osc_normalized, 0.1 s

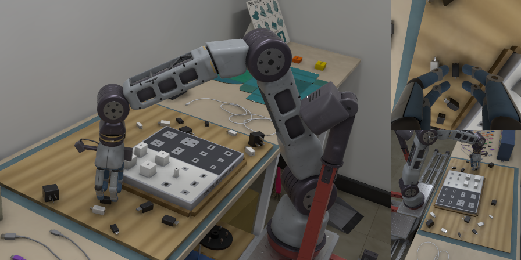R 748 344 48, 0 0 -100, 43 -90 0, 23, tips 18 -20 146, 18 19 146, -18 20 146, -18 -20 146. Base. Camera 108 1214 789, 39 -81 -45, -87 -48 11

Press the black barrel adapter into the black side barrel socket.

[0.003, -0.002, -0.044, 0.000, 0.000, 0.000, 0.67, 0.000, 0.017, -0.007, 0.000, -0.019, -0.008, 0.000, -0.022, -0.008, 0.000, 0.024, -0.008, 0.000, 0.000, 0.000]
